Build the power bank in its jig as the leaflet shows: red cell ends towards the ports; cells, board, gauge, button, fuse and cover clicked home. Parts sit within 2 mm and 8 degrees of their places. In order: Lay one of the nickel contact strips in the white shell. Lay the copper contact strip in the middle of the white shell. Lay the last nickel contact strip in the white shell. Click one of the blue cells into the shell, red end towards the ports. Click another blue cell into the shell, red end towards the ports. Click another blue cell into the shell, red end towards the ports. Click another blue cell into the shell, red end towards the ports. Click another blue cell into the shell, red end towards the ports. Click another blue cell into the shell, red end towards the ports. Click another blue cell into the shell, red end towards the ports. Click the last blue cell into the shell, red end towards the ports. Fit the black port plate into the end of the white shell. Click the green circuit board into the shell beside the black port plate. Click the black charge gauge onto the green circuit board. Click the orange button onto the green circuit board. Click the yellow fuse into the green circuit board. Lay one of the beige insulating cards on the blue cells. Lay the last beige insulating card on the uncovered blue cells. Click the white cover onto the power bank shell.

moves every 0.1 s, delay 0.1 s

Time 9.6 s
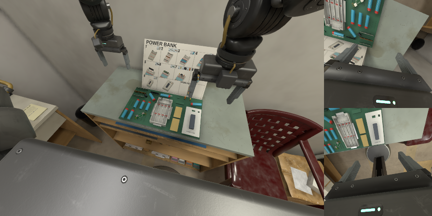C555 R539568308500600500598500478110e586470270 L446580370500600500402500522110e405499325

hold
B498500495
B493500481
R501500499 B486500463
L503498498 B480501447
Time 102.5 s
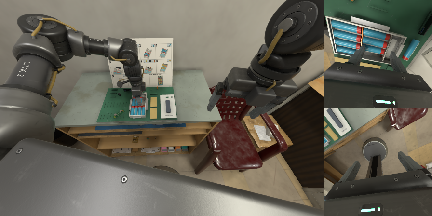C555 R551568295500600500598500478110e602472261 L467631360500600498496502600071e414537343

L499480506502511500500e500483497
L497480509501519500500e502481497
L496482513500526500500
L495490519500535500500
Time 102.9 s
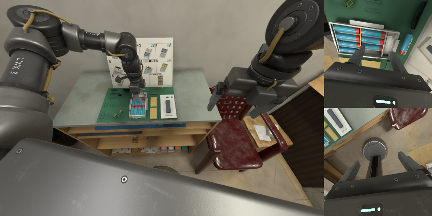C555 R551568295500600500598500478110e602472261 L467624363500600500515500599071e414531342

L494499523500541500500
L494504524500545500500
L493506524500547500500
L494506524501547500500e512497502
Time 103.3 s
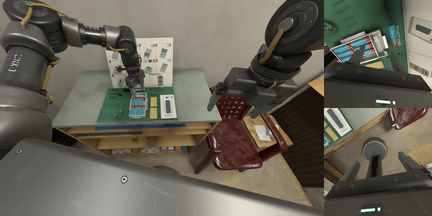C555 R551568295500600500598500478110e602472261 L465623370500600499558500581071e416530341

L494506524501546500500
L494505522501541500500e508503502
L495504518501535500500e505505502
L496503513500527500500e505504502
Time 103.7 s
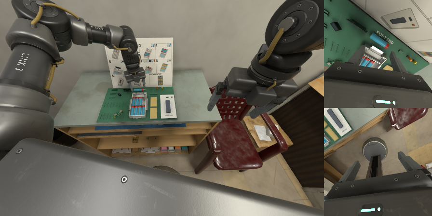C555 R551568295500600500598500478110e602472261 L462625380500600500596500527071e421530343

L497502509500519500500e504504502
L498502505500510500500
L499501502501504500500
hold
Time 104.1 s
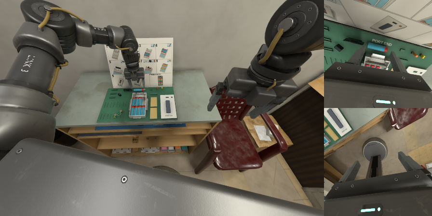C555 R551568295500600500598500478110e602472261 L461626384500600500600500505071e422531343

hold
hold
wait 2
L500505500500500500497
L500511500500501500497
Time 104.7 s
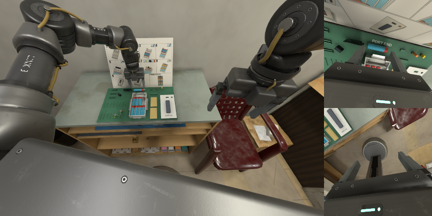C555 R551568295500600500598500478110e602472261 L461626384500600500600500504071e422532343

L500515499
L501514499
hold
L500503500
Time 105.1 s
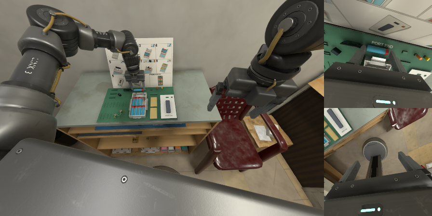C555 R551568295500600500598500478110e602472261 L461632383500600500600500504068e422535344

hold
hold
L500500500500500500487
hold
